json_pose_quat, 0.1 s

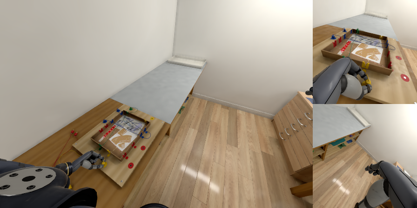R 460 -310 1279, 0 0 -100, 100 0 0, 96, tips 15 -12 123, 21 106 124, 4 106 125, -13 107 122, -28 104 102. L 243 381 839, 25 -66 -71, -94 -35 0, 3, tips 16 -33 124, 16 -57 126, 7 -45 63, -10 -43 56, -22 -41 51. Base. Head 20 40. Camera 130 29 1444, 72 26 -64, 34 -94 0
{"right": {"position": [0.460, -0.310, 1.279], "rotation": [0.000, -0.707, -0.707, 0.000], "gripper": 0.096, "thumb": [0.015, -0.012, 0.123], "index": [0.021, 0.106, 0.124], "middle": [0.004, 0.106, 0.125], "ring": [-0.013, 0.107, 0.122], "little": [-0.028, 0.104, 0.102]}, "left": {"position": [0.243, 0.381, 0.839], "rotation": [0.218, 0.760, -0.526, 0.313], "gripper": 0.003, "thumb": [0.016, -0.033, 0.124], "index": [0.016, -0.057, 0.126], "middle": [0.007, -0.045, 0.063], "ring": [-0.010, -0.043, 0.056], "little": [-0.022, -0.041, 0.051]}, "base": [0.000, 0.000, 0.000], "head": [0.347, 0.698]}

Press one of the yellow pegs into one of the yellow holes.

{"right": {"position": [0.460, -0.309, 1.279]}, "left": {"position": [0.243, 0.381, 0.834], "rotation": [0.218, 0.760, -0.526, 0.312], "gripper": 0.000, "thumb": [0.020, -0.071, 0.105], "index": [0.023, -0.021, 0.105], "ring": [-0.011, -0.042, 0.056], "little": [-0.021, -0.041, 0.051]}}
